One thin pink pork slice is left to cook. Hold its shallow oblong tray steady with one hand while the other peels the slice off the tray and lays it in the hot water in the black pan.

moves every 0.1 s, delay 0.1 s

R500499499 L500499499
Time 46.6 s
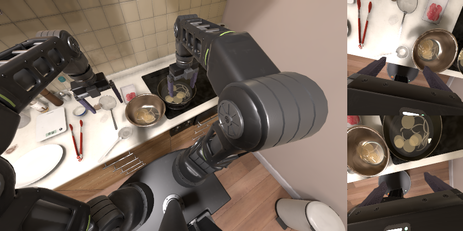C558 R510611355500600500586500550110e530534273 L424611330500600500587500550110e436537247

Re508500502
Re518500505
Re523500506
Re524501507
Re522502507
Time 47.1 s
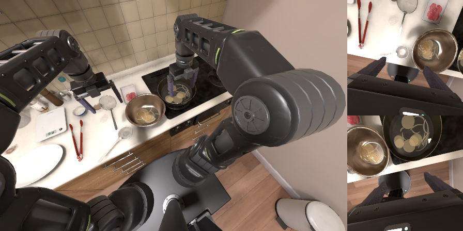C558 R510611355500600500587500550110e536534275 L424611330500600500586500550110e436537247

Re519502507
Re517502507
Re516503507
Re514503506
Re512503506
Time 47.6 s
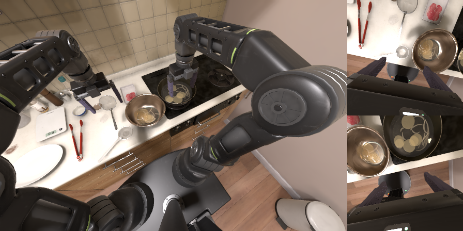C558 R510611355500600500586500550110e547535279 L424611330500600500586500550110e436537247

Re511503505
R498500500500499500460e509502506 L499501501501501500460
R492503504501498501460e505501511 L497504509502504501460
R483506509501495502460e501501516 L494507518503507502460
R475510515501492503460 L491511527505510503500
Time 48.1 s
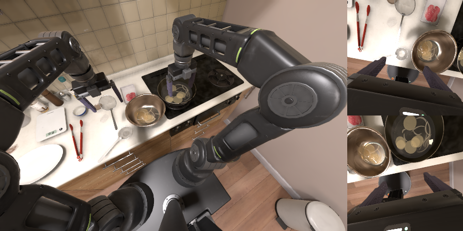C558 R507613356499600500585501552103e552537283 L423613334499600502589500546110e436537248

R468512520502490504460 L488514532507513504460
R463514522503487506460 L488514534507515505460
R462515522503486506460 L489513533508516505460
R463515522503485506460 L490513531508516505460
R463514521504485507460 L490513529508516505460
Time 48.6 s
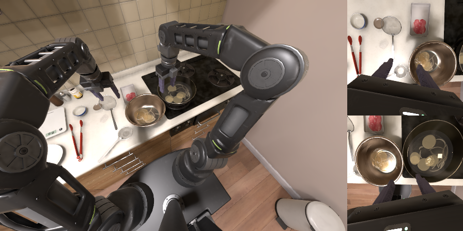C558 R486621369489599502568506573054e548540304 L417621353493598516598504518061e437542260

R465514520504485507467 L491513529508516505460
R466514519503485507500 L491513527508516504460
R467515519503485507500 L492513527508516504460
R467515518504485507500 L492513526508515505466
R468515518504485507500 L492514525508515505500
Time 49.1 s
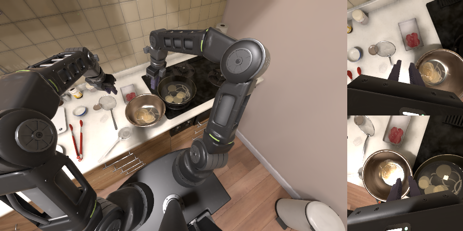C559 R467630380476597502544509589021e543548320 L412629369492594532599512489016e434546266

R468515518504485506500 L493514525508516504500
R467516517503486506500 L493514526508516504500
R467517517503486507500 L492515525508516505500
R468518518504485507500 L493516525508516505500
R468519517504485506500 L494517525508515504500
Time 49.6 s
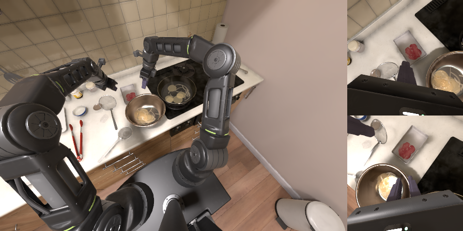C559 R449640390464593499516507599021e535560335 L408638384496588547589524462000e427552273

R467521517503485506500 L493519525508515504500
R467523517503486507500 L493520525508516504500
R467525517503486507500 L494522526508516504500
R467525516503487506500 L494524527508515504500
R469528514503489505500 L495528527508516504500
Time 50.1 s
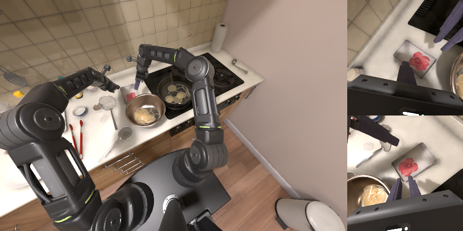C559 R433652399456589492490503599021e525575345 L405649397504582558574536444000e419561279

R472528512503491504500 L497531525507514504500
R478525509 L499531521505509503500
R484521505501499501500 L501527515503505501500
R490515502 L502519509
R495510501 L502512504
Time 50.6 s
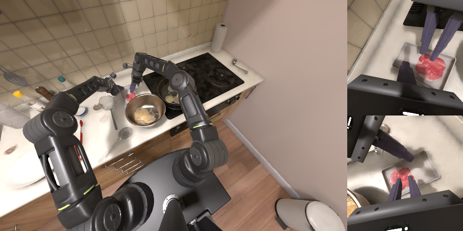C559 R420666404453587489478500598021e510594349 L404665409511577563561545434000e410580288

R498503500 L502505501
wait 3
L500499499
hold
R501498498
hold
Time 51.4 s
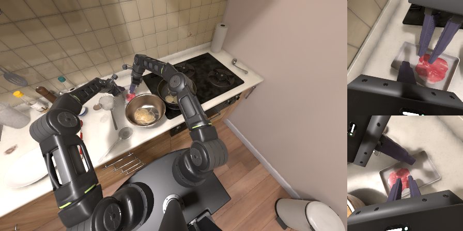C559 R419668405453587490479500598021e508597349 L404668410511577563561545435000e410583290

hold
R500499498
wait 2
R500505500 L500504500
R500513501 L499511502500500501500
R500516501 L499515503
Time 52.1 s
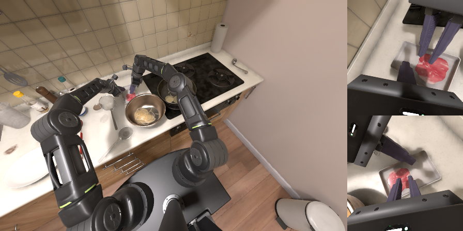C559 R419671406453587490479500598021e507599349 L404670411511577563561545435000e410585291

R500516500 L500514502
R501513500 L500511500
R501510499 L501508499
R501505499 L501505499
hold
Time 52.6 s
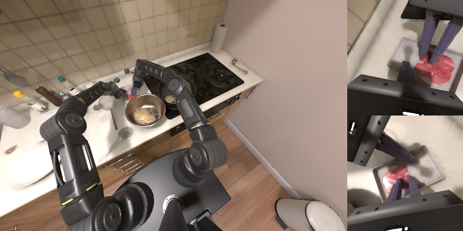C558 R419677406452587490479500598021e506602350 L404676412510577563561546435000e410589292

L500502499500499500500
hold
hold
hold
R500503498500500499497
hold
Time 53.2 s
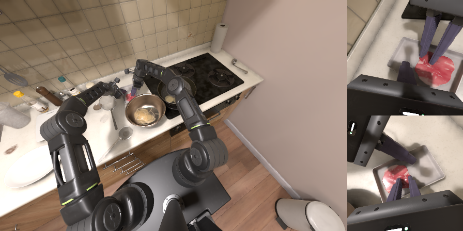C558 R419677407452587490479500598021e506603350 L403676412510576564561546436000e410589293

hold
hold
R501503499500500500497
hold
R501503499500500500497
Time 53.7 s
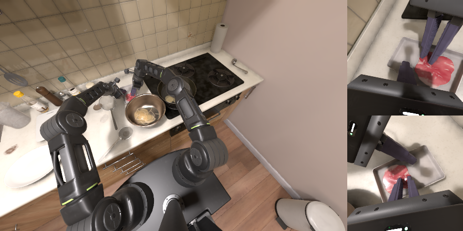C558 R418677406452587490479500598016e505603350 L403676412510576564561546436000e410589293

hold
R501503499500500499497
hold
R501503498500500499497
hold
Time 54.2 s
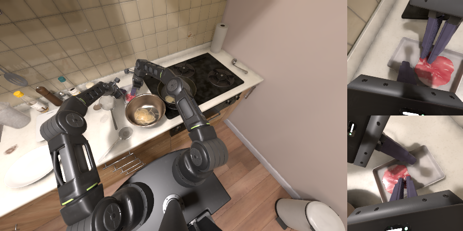C558 R418677407452587490479500598006e505603350 L403676412510576564561546436000e410589293

R501503498500500500497
hold
hold
R501499497
R501494496
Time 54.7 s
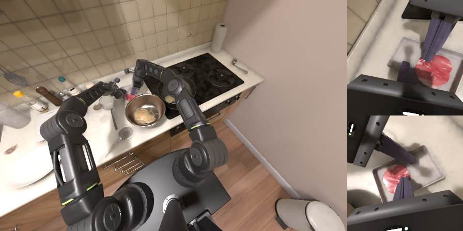C558 R418676407452587490480500598000e505603350 L403676412510576564561546436000e410589293

R500488496
R498482495
R498479494
R498478493
R501475494
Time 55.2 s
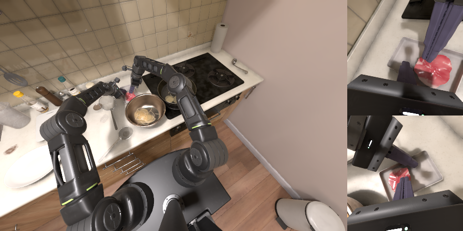C559 R418669404452587490480500598000e507598349 L403676412510576564561546436000e410589292

R504471497
R506469499
R507469499
R507474500
R505482500
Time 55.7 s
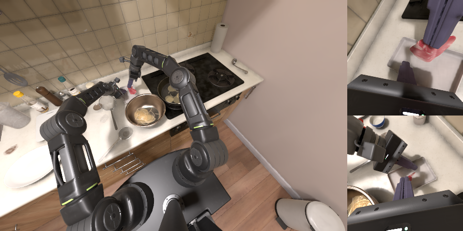C559 R420653404452587490480500598000e510589348 L403676412510576564561546436000e410589292

R503490499
hold
hold
hold
hold
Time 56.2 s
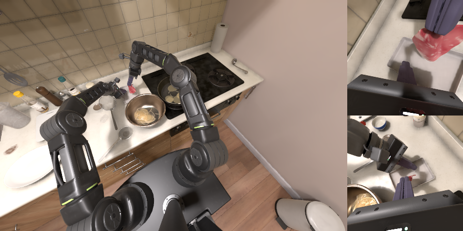C559 R421649404452587490479500598000e510587347 L403676412510576564561546436000e410589292

hold
R500500499
hold
hold
hold
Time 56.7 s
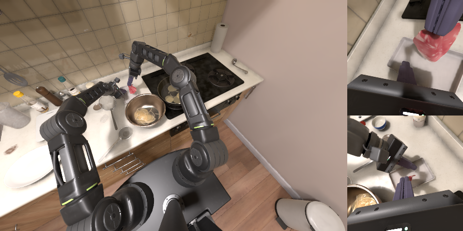C559 R421650404452587490479500598000e510587347 L403676412510576564561546436000e410589292

hold
hold
hold
hold
hold
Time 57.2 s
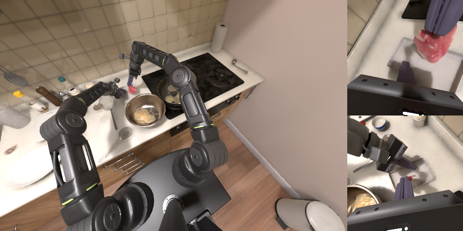C559 R421650404452587490479500598000e510587347 L403676412510576564561546436000e410589292

hold
hold
hold
R505491499 L501493497
R510481498 L500482496
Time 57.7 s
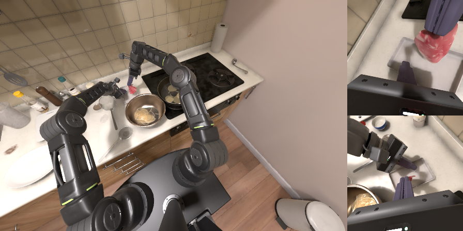C559 R422648404453587490479500598000e511586347 L404675412510577564561546435000e411588292

R516470497500501500500 L499470493
R521463497500503500500 L497464489500501500540
R525459497500504500500 L495464485500501500540e500474487
R529459497500505499500e524478493 L494466482500500500540e500474485
R534464497500506499500 L494469481500500500540
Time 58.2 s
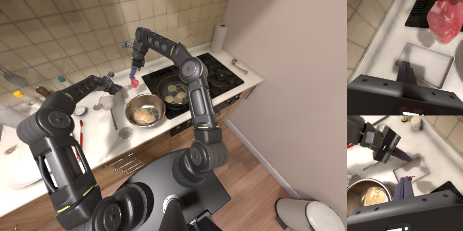C559 R432631403452587493484500599000e519576345 L402659407510576564561546435004e410577287

R539470496500506500500 L493473481500500500540
R544481496500506500500 L495480485500500500540
R548491496499507499500 L497487489499500500534
R549497496499507499500 L498494494
R550500496500506500500 L499497498
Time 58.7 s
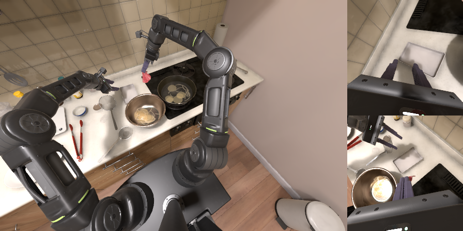C559 R456620402452588499498500600000e538563337 L399648399510577563561546435049e409566278

R550501496500506500500
R549503496499506499500
R547510496500506499500
R544518496500506499500
R535529497500505499500
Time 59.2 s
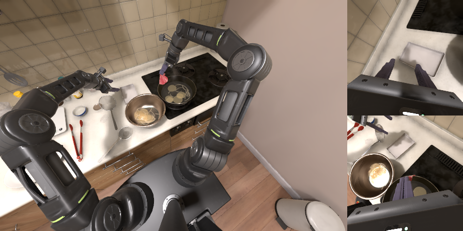C559 R485625401453588505511500599000e555552322 L399648399510577563561546435060e409566278

R526539497500505500500
R520540497500504500500
R519535496
R519529496 L500499498
R519523496
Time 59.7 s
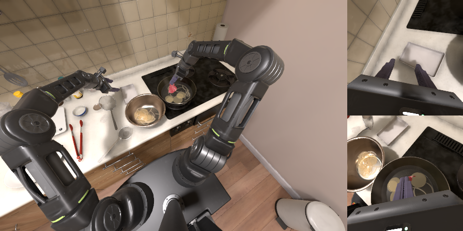C559 R496644400454588508516500599000e558553321 L399648399510577563561546435060e409566278

R518519495
R517516496
R516513496
R514511496
R512509496
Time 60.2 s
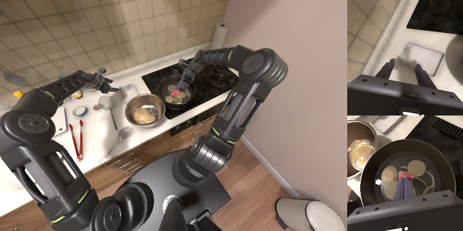C559 R506654398454588508516500599000e562555321 L399648399510577563561546435060e409566278

R510507497
R505504498
hold
hold
R500498498
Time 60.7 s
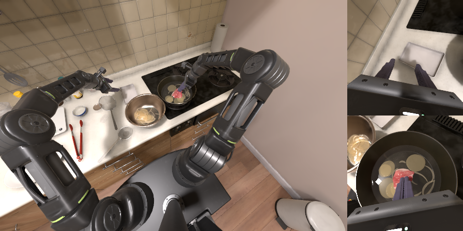C559 R509657398454588508516500599000e564556321 L399648399510577563561546435060e409566278

hold
hold
L500499498
R499498499 L500498497
hold
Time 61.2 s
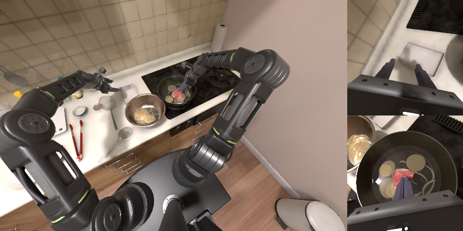C559 R509656397454588508516500599000e564556321 L399648399510577563561546435060e409566278

hold
L499499499
hold
R500499499500501500524
hold
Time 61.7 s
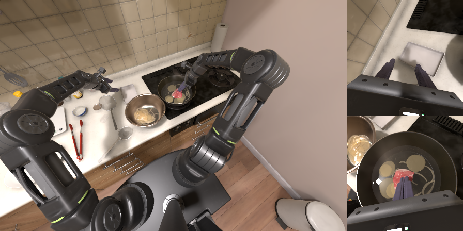C559 R509656398454588508516500599000e564556321 L399647399510577563561546435060e408566278

R500499498500500500500
hold
hold
hold
hold
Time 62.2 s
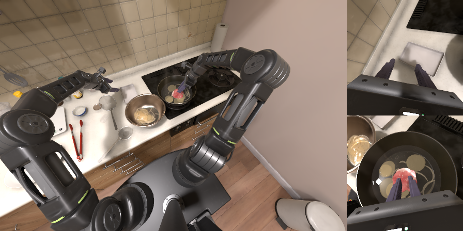C559 R509656397454588508517500599024e564556321 L399647399510577563561546435060e408566278

hold
R500495499500500500536
R502487499
R505477498
R509469497
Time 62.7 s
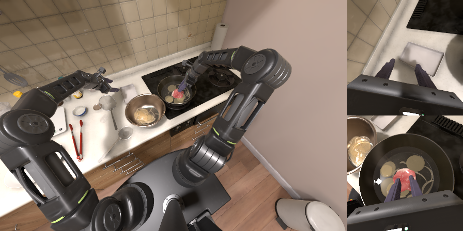C559 R510651397454588508517500599035e563554318 L399647399510577563561546435060e408566278

R513463496
R516460495
R519461495
R522464495
R522469495
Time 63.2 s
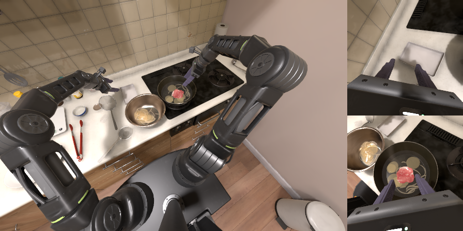C559 R519632396454588508517500599060e560548311 L399647399510577563561546435060e408566278

R518474495
R514481496
R510487497
R506492498
R503497498
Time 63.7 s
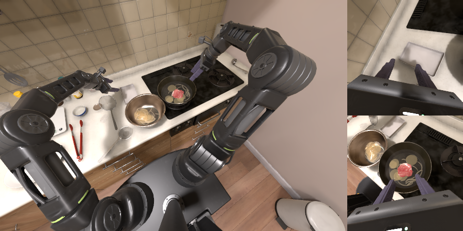C559 R527621395454588508517500599060e559545306 L399647399510577563561546435060e408566278

hold
hold
hold
hold
hold
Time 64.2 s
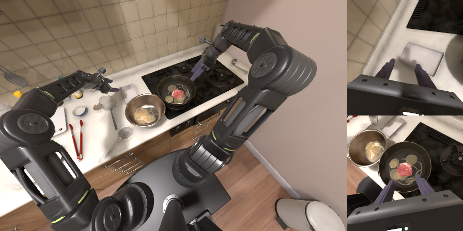C559 R527621394454588508517500599060e559545306 L399647399510577563561546435060e408566278

hold
hold
hold
hold
hold
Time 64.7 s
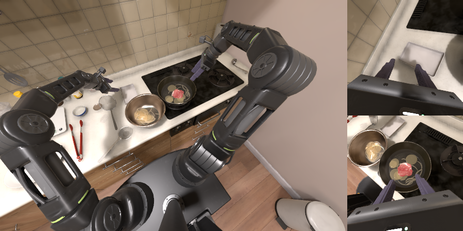C559 R527621394454588508517500599060e559545306 L399647399510577563561546435060e408566278

hold
hold
hold
hold
hold
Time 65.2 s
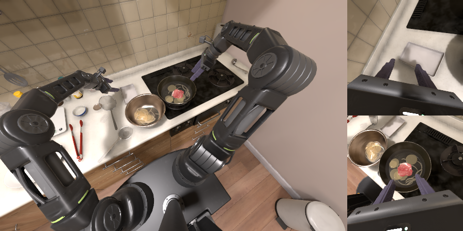C559 R527621394454588508517500599060e559545306 L399647399510577563561546435060e408566278

hold
hold
hold
hold
hold
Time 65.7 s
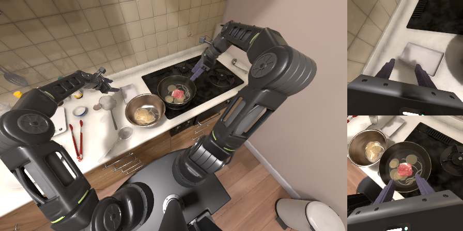C559 R527621394454588508517500599060e559545306 L399647399510577563561546435060e408566278

done
